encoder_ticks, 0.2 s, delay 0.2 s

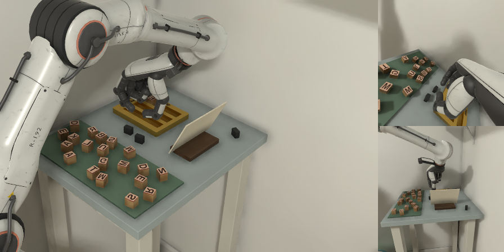R joints 7 33 81 12 97 -140, 629 77 73, -6 8 -99, -4 100 9, 11, tips 25 44 155, 25 90 157, 9 62 105, -14 57 94, -30 55 85. Torso joints 386. Camera -270 -539 769, 74 38 -55, 49 -87 6
2130,2421,2974,2185,3148,455,11,25,44,155,25,90,157,9,62,105,-14,57,94,-30,55,85,386

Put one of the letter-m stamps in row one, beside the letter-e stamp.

2170,2315,3146,2129,3171,359,10,25,44,155,25,90,157,9,62,105,-14,57,93,-30,56,84,386
